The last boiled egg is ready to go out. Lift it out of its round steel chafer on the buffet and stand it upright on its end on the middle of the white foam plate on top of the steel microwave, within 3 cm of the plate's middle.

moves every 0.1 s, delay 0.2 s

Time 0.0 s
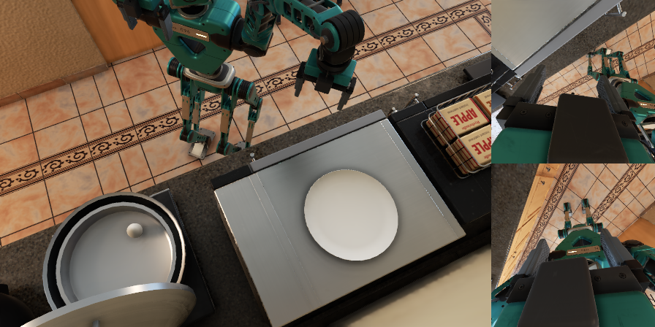C568 R433678415500600500406500535094e391653467 L540678364500600500406500535094e508654423

hold
L494502496
L484505489499500501500e483503492
L473508482497501501500e472506487
L464510477496501501497e471507488
L460511475496501502500e476506491
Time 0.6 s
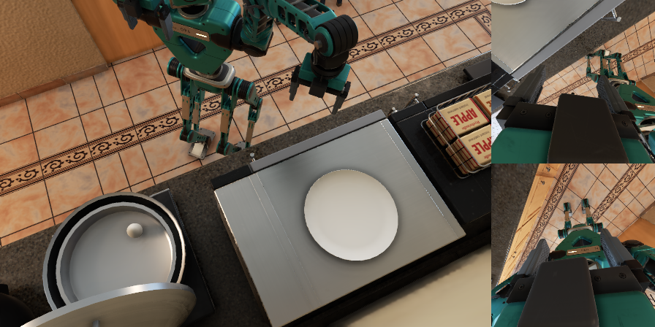C568 R433678415500600500406500535094e391653467 L533680359499600498407500536094e501656420

L459512473495501503500e480505493
L458512473494502503500
L457512474494502503500e476509492
L457512474494502503500e476509492
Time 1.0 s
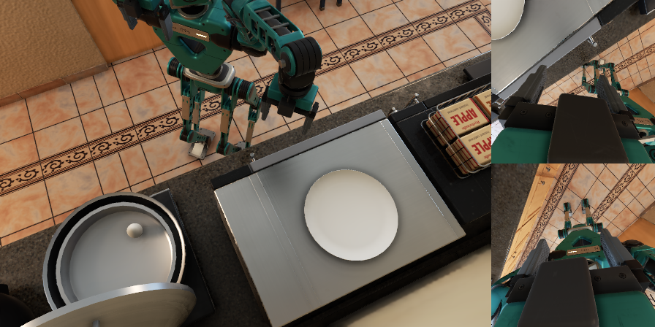C568 R434678415500600500406500535094e391653467 L515686348496599491407500537091e491658416

L458512474493502503497e481508495
L457512475493502504500e483507497
L456512475493502504500e484508497
L456512476492502503500
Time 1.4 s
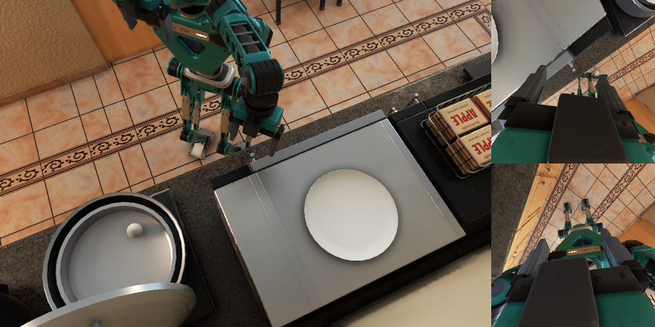C568 R433678415500600500406500535094e391653467 L496691336491598481408499540088e482662413

L456512477492502503500
L456512478493502504500
L456512478493502504497
L455513480493502504500
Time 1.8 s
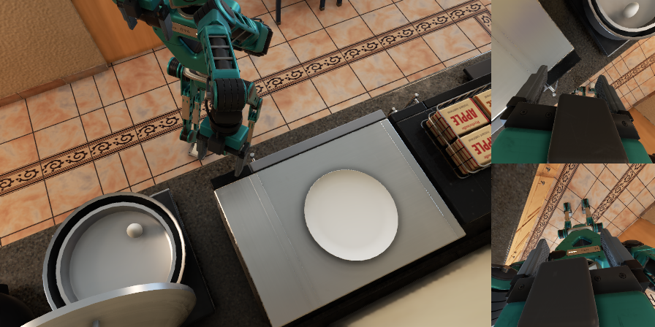C568 R433678415500600500406500535094e391653467 L473697324484594470410499543085e475667411

L454513482493502504500
L453514483493502503500
L453514485493501503500e485512498
L454516486493501503500e490509498
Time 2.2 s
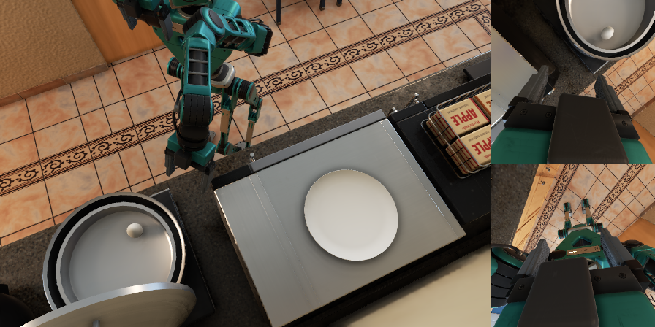C568 R433678415500600500406500535094e391653467 L455703317479590462411499546085e467673409

L456518486494502503497e492510496
L458522486495502503500e494511492
L460526485495501502500e494515489
L465530484496501502500e491522487
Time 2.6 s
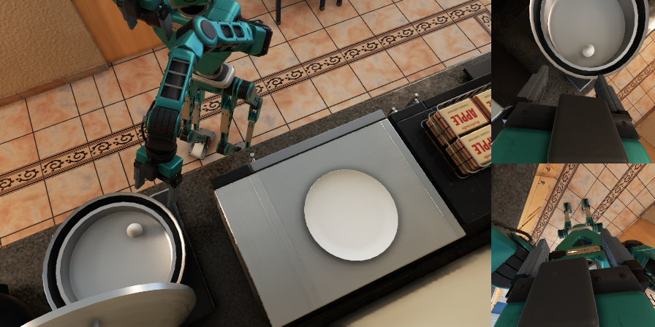C568 R433678415500600500406500535094e391653467 L435711311475586455412499548084e463678407

L471534484497501501500e488529485
L479533485e489530486
L487529488e492526489
L494519493e495516494
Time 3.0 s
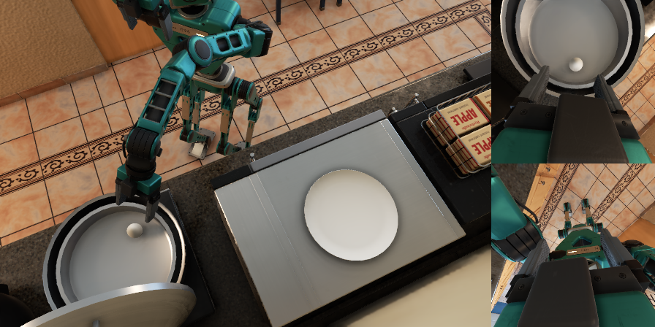C568 R433678415500600500406500535094e391653467 L422725304473583451413500549082e459690400

L498508498500500501497e498507498
L499501500500500501497
L500499500
hold
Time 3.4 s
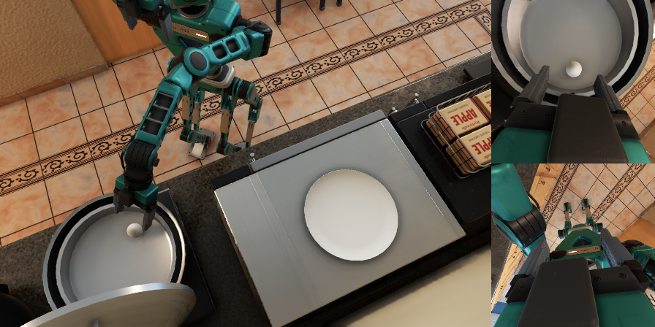C568 R433678415500600500406500535094e391653467 L420731302473583451413500549080e458694399

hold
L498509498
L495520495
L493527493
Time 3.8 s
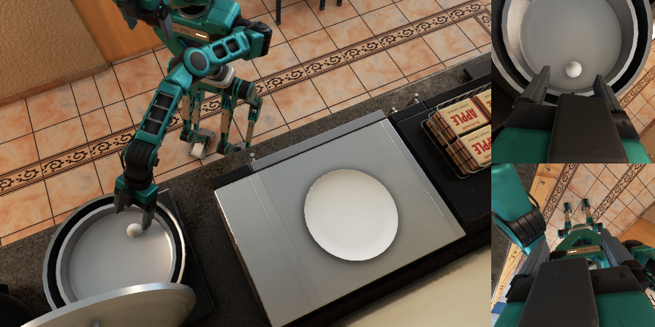C568 R433678415500600500406500535094e391653467 L420732302473583451413500549079e458695398

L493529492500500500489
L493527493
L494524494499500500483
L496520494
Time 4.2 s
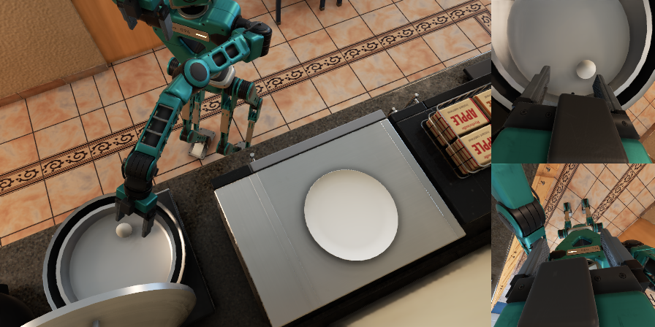C568 R433678415500600500406500535094e391653467 L417744299473583452413500549077e458703394

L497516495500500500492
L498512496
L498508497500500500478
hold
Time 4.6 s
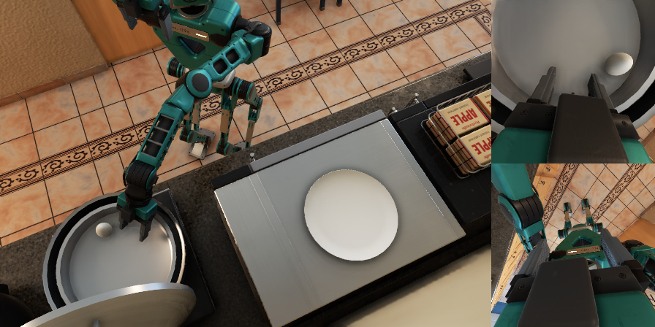C568 R433678415500600500406500535094e391653467 L416751296473583451413500549060e459709391

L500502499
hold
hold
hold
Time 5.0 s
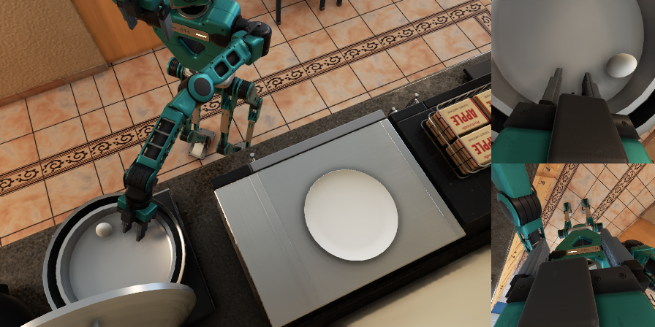C568 R433678415500600500406500535094e391653467 L415753296473583451413500549038e460710390

L501491503500500500509
L501482506500500501517
L498476507498500505500
L495477506497500509500
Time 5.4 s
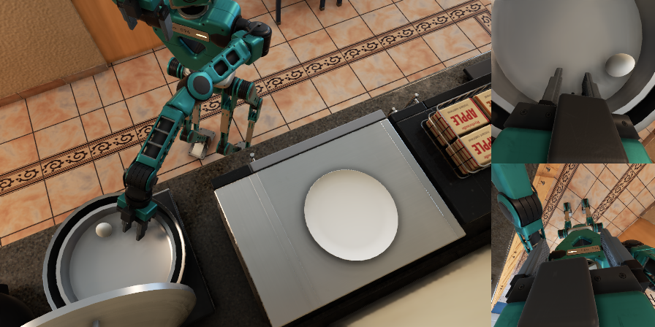C568 R433678415500600500406500535094e391653467 L416749297472583451413500548043e458707392

L496486504498499506500
hold
L500500500500500500505e503495499
L495495501500500504500
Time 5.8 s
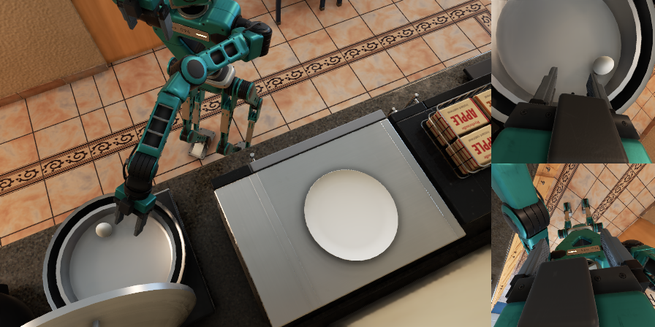C568 R433678415500600500406500535094e391653467 L414742299466578448412494548055e455700397

L488487502499500511500
L482484502498500515500
L479486500499500515500e499498503
L479490499500500514500e498505499
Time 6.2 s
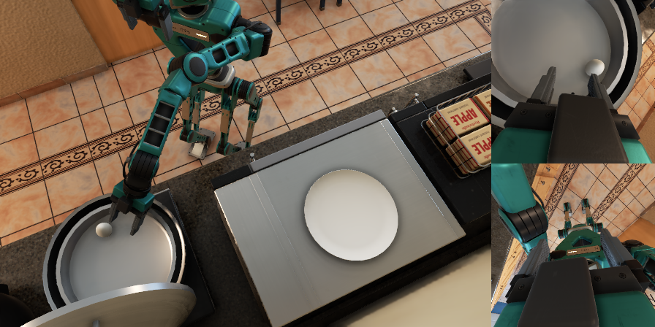C568 R433678415500600500406500535094e391653467 L409738299455572447414482548060e456696399

L480495499500501512500e498508497
L486496499500501508500e499506497
L494499500
hold
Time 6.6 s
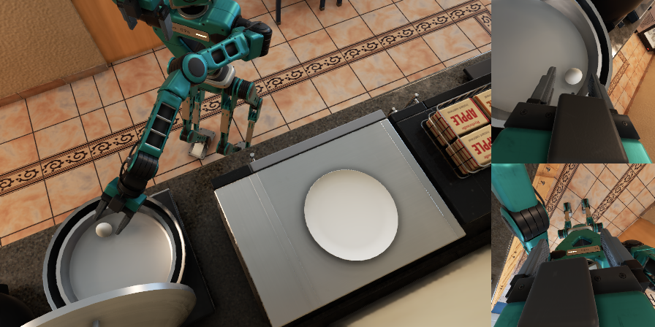C568 R433678415500600500406500535094e391653467 L401735299443563447419468549060e456698398

L500500500
hold
L497505499
L492515497500500500494
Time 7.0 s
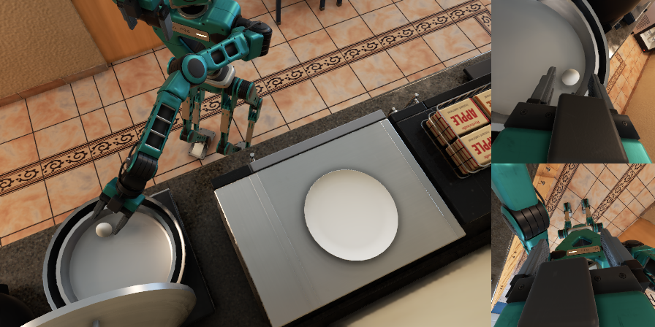C568 R433678415500600500406500535094e391653467 L401735299443563447419467549060e456699398

L489522496e498521493
L488524496500500501492e498524492
L489522497
L491518496
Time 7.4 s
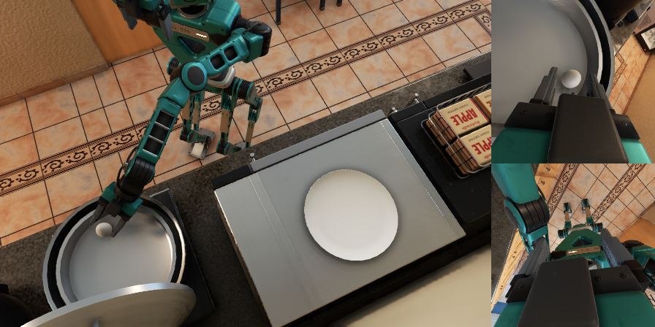C568 R433678415500600500406500535094e391653467 L396743298443563448419467549052e455707395

L493513497
L495510499500500500486
L498505499
L499502499
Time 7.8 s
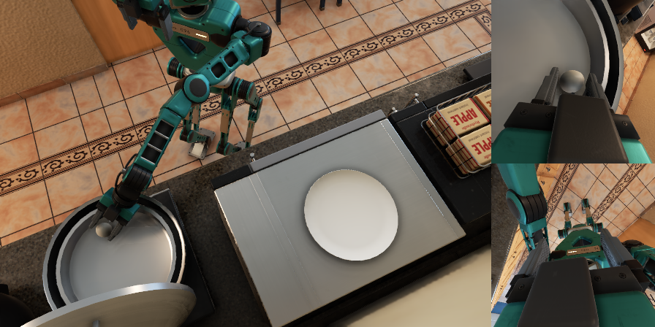C568 R433678415500600500406500535094e391653467 L393749297443563447419467549044e457714392

L499504499
hold
hold
hold
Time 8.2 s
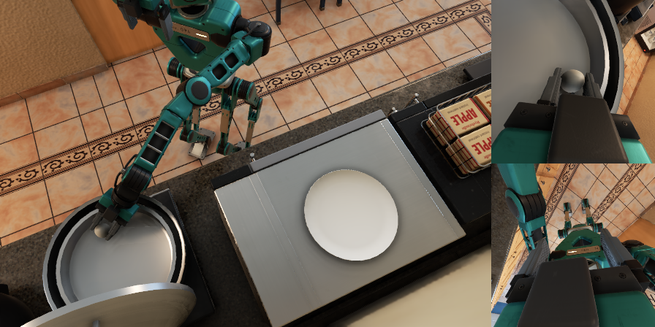C568 R434678415500600500406500535094e391653467 L393749296442562447419467549041e458715391

hold
hold
L502494502
L504482504
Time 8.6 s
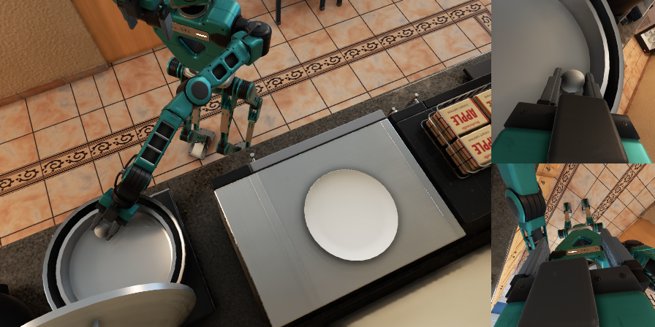C568 R434678415500600500406500535094e391653467 L393749296442562447419467549041e458715391

L505465506
L508455507
L512451507
L516453506
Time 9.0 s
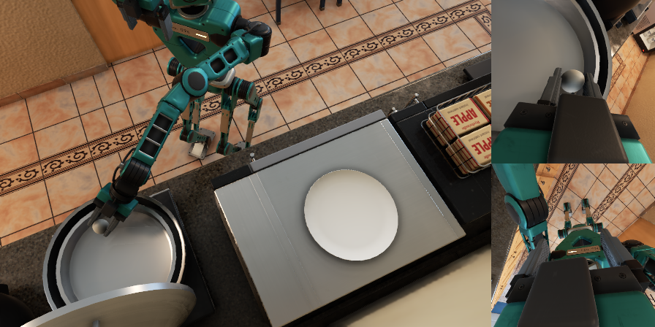C568 R433678415500600500406500535094e391653467 L395736298442563447419467549041e456705395

L524456504500498500500
L532460502500496500500e508468512
L538467500500496499500e513467511
L543473498500495499500e513471510
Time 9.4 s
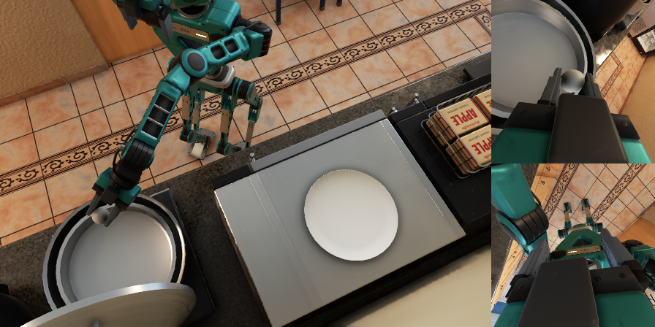C568 R433678415500600500406500535094e391653467 L408714300445563445417467546041e458692400

L547478497500494500500e510477510
L548480497500494500500
L549480496500493499500
L549481496500493499500
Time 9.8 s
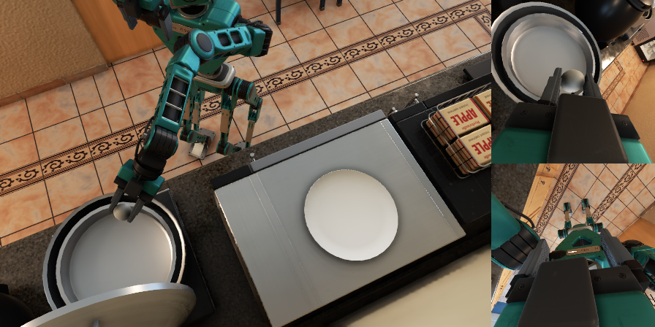C568 R433678415500600500406500535094e391653467 L426705299449563441414467539041e463681404

L549482496500493500500
L550483496500492500500
L551486497500492499500
L551488497500492499500
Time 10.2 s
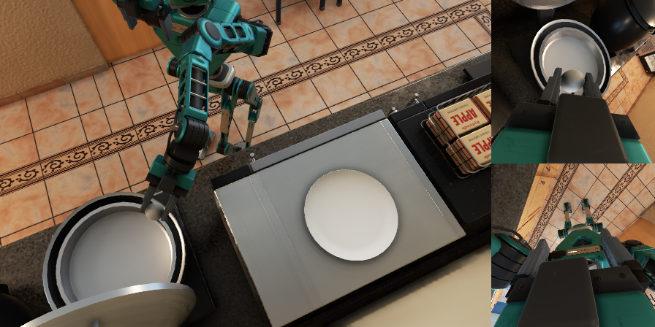C568 R433678415500600500406500535094e391653467 L448697298456563436410468529041e469675406

L552491498500491500500e516489501
L552494499500491500500e516490501
L552497499500492499500e515492500
L553499499500492499500e516493499
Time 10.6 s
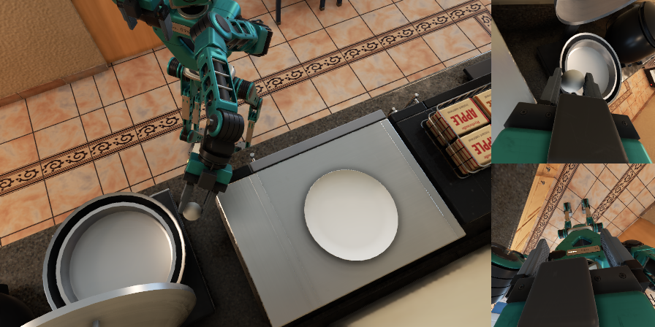C568 R433678415500600500406500535094e391653467 L472693297465563431407468517041e475670406

L553501500500492500500
L553501500500492500500
L552502500500492499500
L552502501500492499500
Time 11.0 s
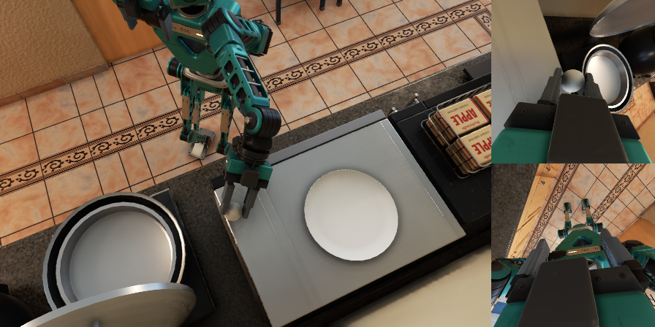C568 R433678415500600500406500535094e391653467 L495693297474563427405469506041e483667405

L553502501499492500500
L553502501499493500500
L553501501500493500500e527500494
L552501500500494499500e529501494
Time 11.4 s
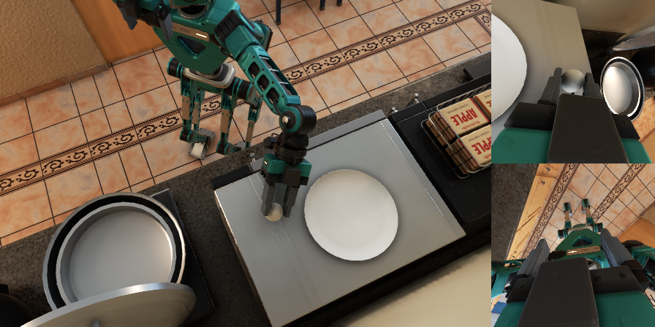C568 R433678415500600500406500535094e391653467 L519694298483563424405469495041e492667403

L552501500500495499500
L552502501500495500500
L551502501500496500500
L548502501500497500500
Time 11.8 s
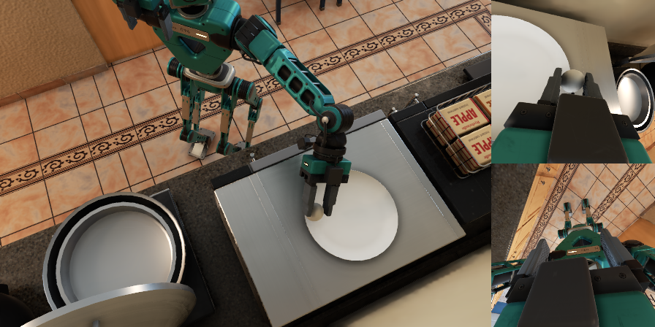C568 R433678415500600500406500535094e391653467 L542695298490563423406470487041e505669400

L539502501
L529501501
L515500500
L505500500
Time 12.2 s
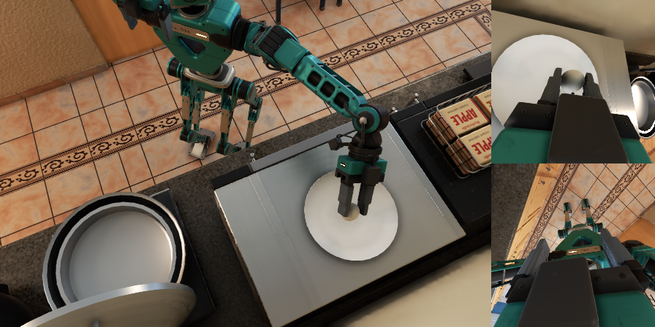C568 R434678415500600500406500535094e391653467 L560696298492563423406469485041e518673397

hold
hold
L499506501
L498512503499499499500
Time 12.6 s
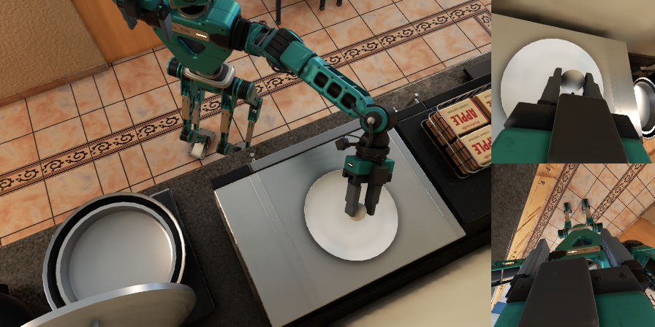C568 R433678415500600500406500535094e391653467 L561696298492563423406470485041e520674397

L497513503
L497511502500500500500
L500509501
L500507500
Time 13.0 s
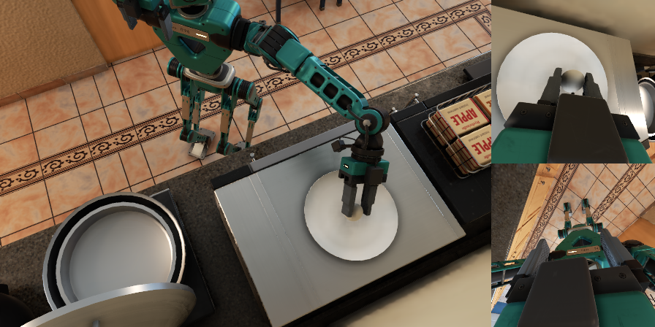C568 R433678415500600500406500535094e391653467 L561701299493563423406470484041e516672398

hold
hold
hold
L501501499500500500522
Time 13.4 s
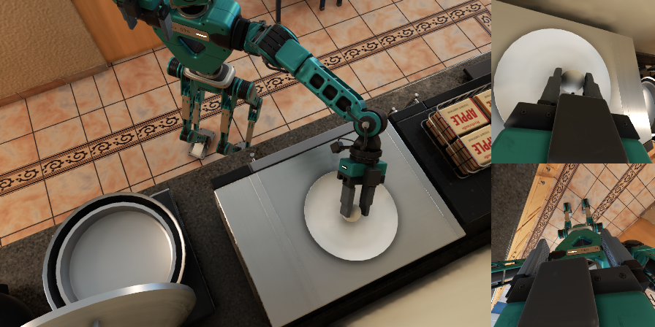C568 R433678415500600500406500535094e391653467 L560702300493563422406470484041e516672397

hold
hold
hold
hold
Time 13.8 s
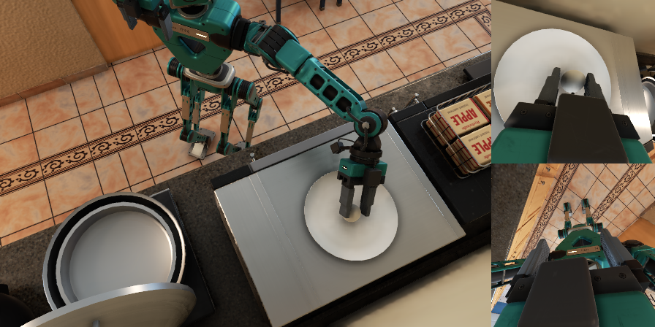C568 R433678415500600500406500535094e391653467 L561703299493563423406470484055e516672397

hold
L500499501500500500510
L500495507
L501489513500500500504
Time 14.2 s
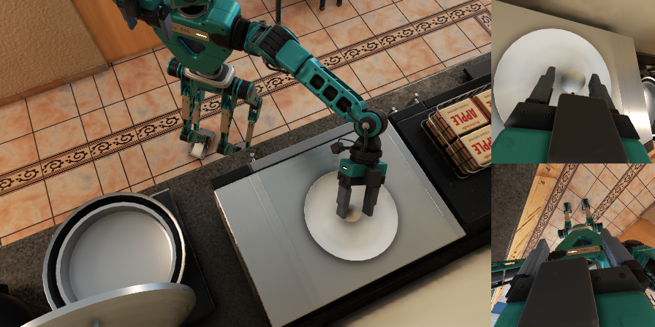C568 R433678415500600500406500535094e391653467 L561703299493563423406470484071e516672397

L502481519e499486515
L502476523
L502473525
L502472524500500500505
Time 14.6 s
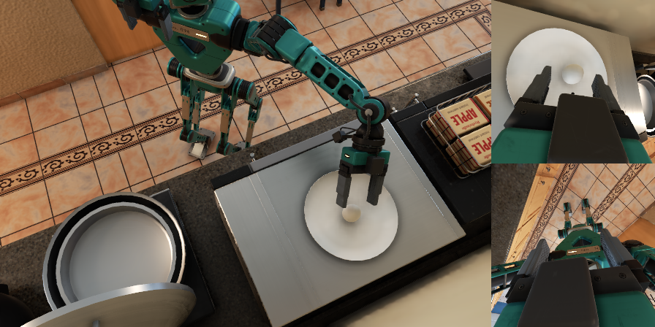C568 R433678415500600500406500535094e391653467 L561695307493563422406470484075e515666403

L502476520
L502482515
L501490507
hold
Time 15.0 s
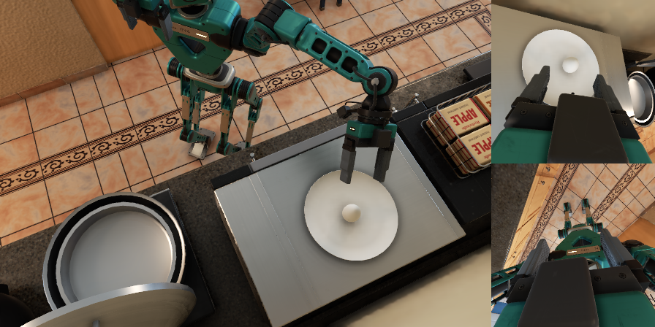C568 R433678415500600500406500535094e391653467 L562684316493563422406470484080e514662409

L500500500
hold
hold
hold
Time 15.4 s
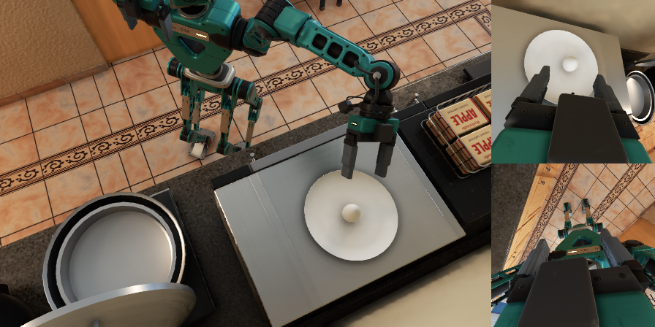C568 R433678415500600500406500535094e391653467 L562684317493563422406470484080e514662410

hold
hold
hold
hold
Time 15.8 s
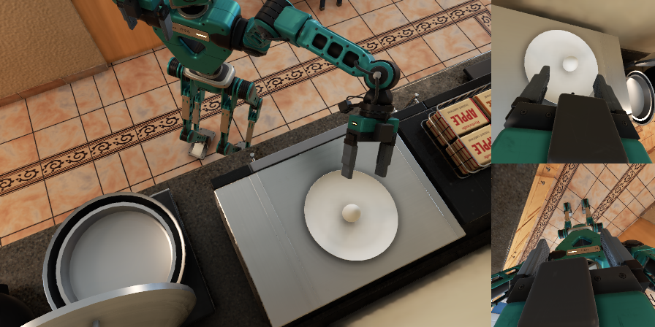C568 R433678415500600500406500535094e391653467 L562684317493563422406470484080e514662410

hold
hold
hold
hold
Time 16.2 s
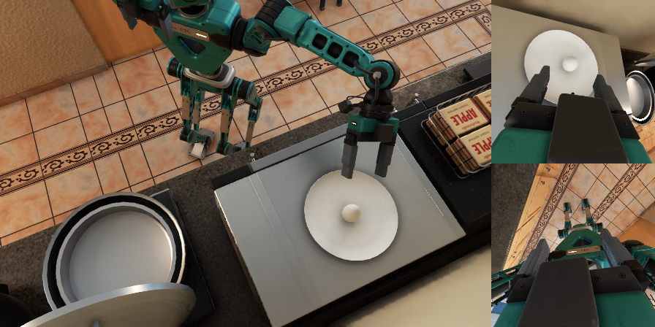C568 R433678415500600500406500535094e391653467 L562684317493563422406470484080e514662410

hold
hold
hold
hold
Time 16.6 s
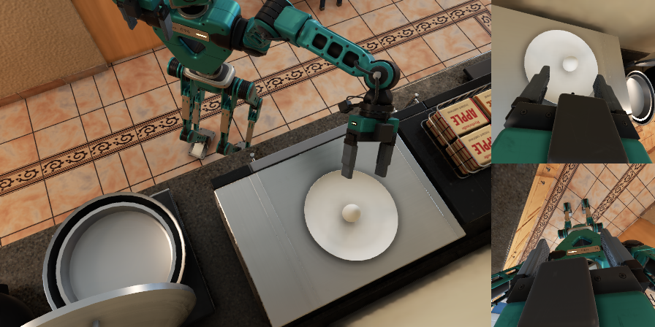C568 R433678415500600500406500535094e391653467 L562684317493563422406470484080e514662410

done
